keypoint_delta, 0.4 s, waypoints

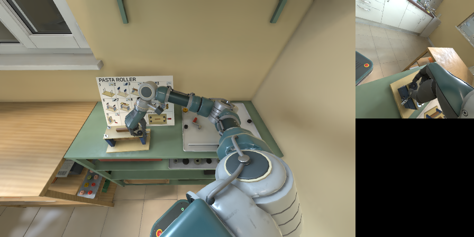R -188 497 323, 2 100 0, -78 1 -63, 8, tips 15 31 124, 15 65 125, 7 44 73, -10 40 65, -21 40 58. Base. Head -39 50. Camera 618, 0 77 64, 100 0 0

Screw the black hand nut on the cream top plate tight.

R500500499496499494505499509t505541477i509458476m500500496r500500496l501501496 B500500500
